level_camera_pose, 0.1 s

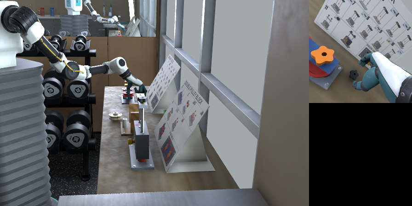R -96 597 2041, 0 100 0, 98 0 20, 60, tips 15 10 124, 23 84 125, 6 84 125, -10 40 66, -22 39 60. Base. Camera 661, 1 30 95, 100 -2 0
R476649760500600500598500520060t500500500i500500500m500500500r500500500l500500500 B500500500

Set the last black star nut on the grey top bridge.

R477657760500600500598500520060l500500499
